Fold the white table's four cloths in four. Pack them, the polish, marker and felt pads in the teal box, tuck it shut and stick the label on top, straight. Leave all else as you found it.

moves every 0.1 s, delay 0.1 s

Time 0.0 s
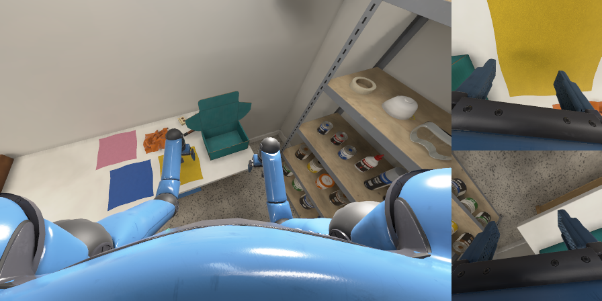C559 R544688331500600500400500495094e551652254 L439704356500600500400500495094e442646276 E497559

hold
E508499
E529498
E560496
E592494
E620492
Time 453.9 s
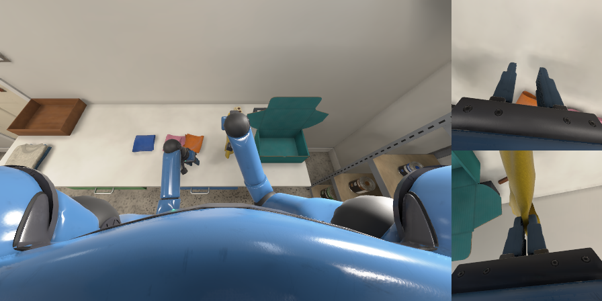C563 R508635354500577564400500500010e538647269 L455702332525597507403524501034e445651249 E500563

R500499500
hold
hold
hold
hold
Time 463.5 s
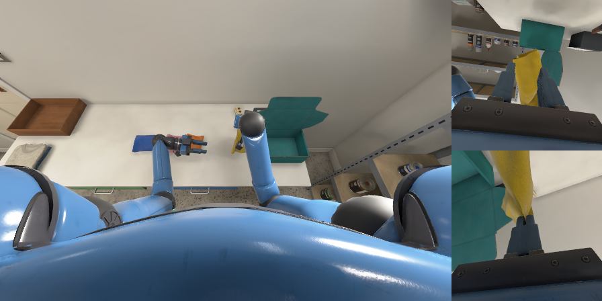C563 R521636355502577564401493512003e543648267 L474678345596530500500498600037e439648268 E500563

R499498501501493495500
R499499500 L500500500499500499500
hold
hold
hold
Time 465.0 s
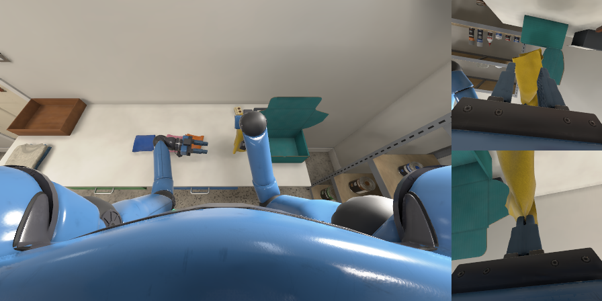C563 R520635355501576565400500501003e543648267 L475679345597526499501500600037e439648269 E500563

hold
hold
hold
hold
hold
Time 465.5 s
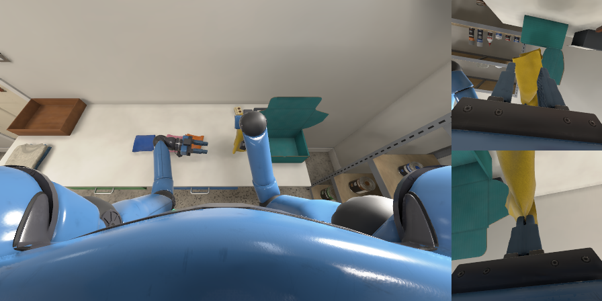C563 R520635355501576565400500501003e543648267 L475679345597526499501500600037e439648269 E500563

hold
hold
R498499500500494498500
R495498500500488495500 L500500500
R494498500501486494500 L500500500500500499500
R494498500501486495500 L500500501
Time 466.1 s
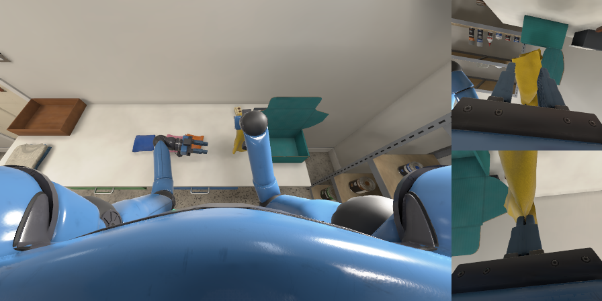C563 R519635355497576564401505489003e543648267 L475679345597525499501500600037e439648269 E500563

R495498500500486495500 L500500501500500499500
R495498500500486495500 L500500501500500499500
R494498500501486495500 L500500501500500499500
R494498500501486494500 L500500501500500499500
R494498500501486494500 L500500500500500499500
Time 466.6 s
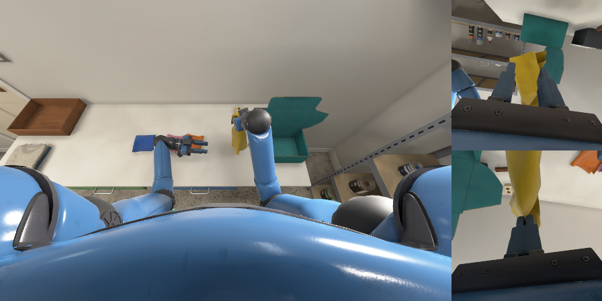C563 R516634355487576563408515463003e543648268 L475679345597523499501500600037e438648270 E500563

R495499500501486495500 L500500500500500499500
R495499499500486495500 L500501501500500499500
R495499499500486494500
R495499500501486494500 L500501501500500499500
R495499500501486495500
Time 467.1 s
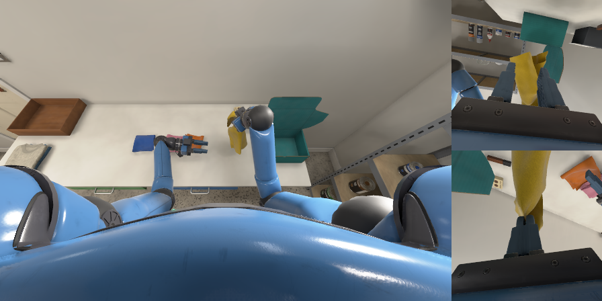C563 R513633355479578559424525440003e543647270 L475679346598522499501500600037e438647271 E500563

R495499499501486496500 L501500500500500499500
R495499499501486497500 L501500500500500499500
R494499500502486498500 L502501501500500498500
R495499500502486498500 L502501501
R495499500502486497500 L503501501500500499500
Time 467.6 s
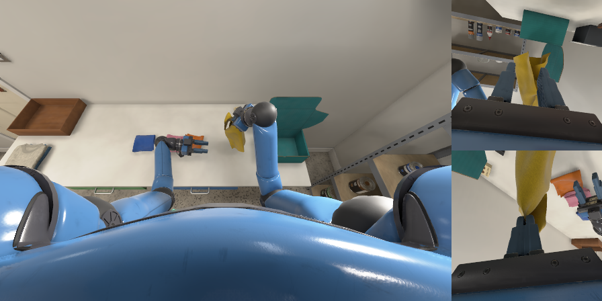C563 R510633355469578554444531423003e544647273 L476680346598519499501500600037e438647272 E500563

R495499500502486498500 L504501501500500499500
R495499500502486498500 L504501501500500499500
R495499500502486497500 L504501501500500499500
R495499499502486497500 L505502501500500499500
R495500499501486498500 L505502501500499498500
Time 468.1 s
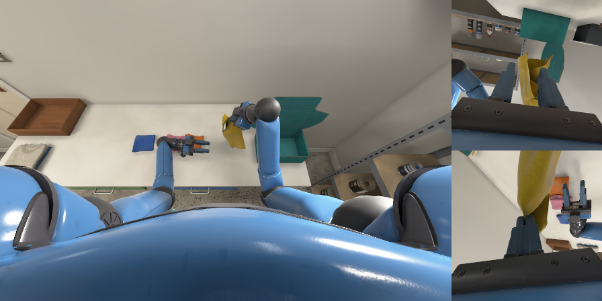C563 R507632356459578547469537412003e545646275 L478681347599517499501500600037e438647273 E500563

R496500500501486498500 L505501500
R496499500502486498500 L506502500500500499500
R496499500502486498500 L506502501
R497500500502487497500 L505501501500500499500
R498500500501492498500 L503501500
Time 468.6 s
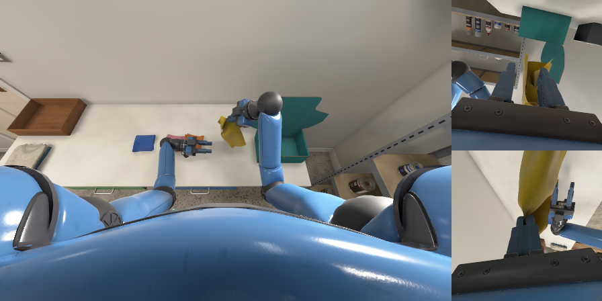C563 R505633356451579537495540409003e545644279 L481682347599515499501500600037e439647274 E500563

L501500500
hold
hold
hold
hold
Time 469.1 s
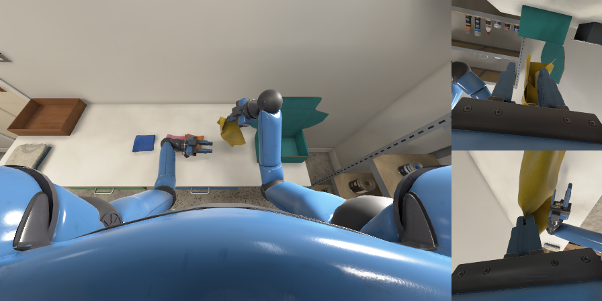C563 R504633356450579536499541409003e545644281 L481682347599514499501500600037e439647274 E500563

hold
hold
hold
hold
hold
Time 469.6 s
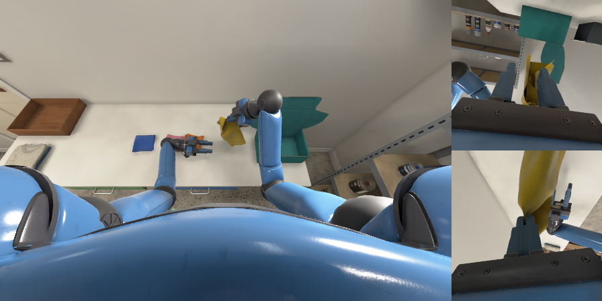C563 R504633356450579536499541409003e545644281 L481682347599514499501500600037e439647274 E500563

hold
hold
hold
hold
hold
hold
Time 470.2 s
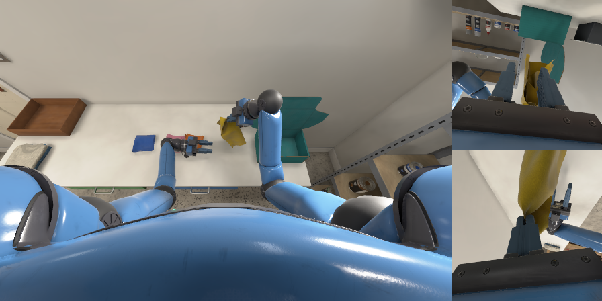C563 R504633356450579536499541409003e545644281 L481682347599514499501500600037e439647274 E500563

hold
hold
L513499501
L525498503500500500497
L528497503
L526497503
